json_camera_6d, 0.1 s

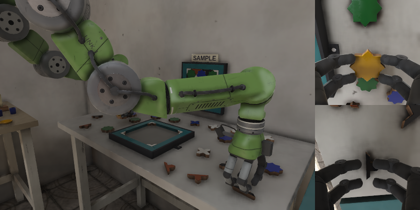R 220 204 532, 1 97 25, 75 -17 64, 16, tips 18 -16 130, 18 16 130, -18 16 130, -18 -16 130. L -174 54 1036, 1 97 25, -72 -17 67, 38, tips 18 27 130, 18 -26 130, -18 -26 130, -18 27 130. Base. Camera 362, -1 -97 -25
{"right": {"position": [0.220, 0.204, 0.532], "rotation": [-0.666, -0.181, 0.724, 0.746, -0.175, 0.643], "gripper": 0.016, "thumb": [0.018, -0.016, 0.130], "index": [0.018, 0.016, 0.130], "middle": [-0.018, 0.016, 0.130], "ring": [-0.018, -0.016, 0.130]}, "left": {"position": [-0.174, 0.054, 1.036], "rotation": [-0.692, 0.193, -0.696, -0.722, -0.167, 0.672], "gripper": 0.038, "thumb": [0.018, 0.027, 0.130], "index": [0.018, -0.026, 0.130], "middle": [-0.018, -0.026, 0.130], "ring": [-0.018, 0.027, 0.130]}, "base": [0.000, 0.000, 0.000]}

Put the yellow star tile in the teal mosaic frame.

{"right": {"position": [0.221, 0.205, 0.532], "rotation": [-0.666, -0.182, 0.723, 0.746, -0.175, 0.643], "gripper": 0.017, "thumb": [0.018, -0.016, 0.130], "index": [0.018, 0.017, 0.131], "middle": [-0.018, 0.017, 0.131], "ring": [-0.018, -0.017, 0.131]}, "left": {"position": [-0.141, 0.055, 0.999], "rotation": [-0.692, 0.189, -0.696, -0.721, -0.164, 0.673], "gripper": 0.023, "thumb": [0.018, 0.019, 0.127], "index": [0.018, -0.013, 0.125], "middle": [-0.018, -0.013, 0.125], "ring": [-0.018, 0.013, 0.124]}, "base": [0.000, 0.000, 0.000]}
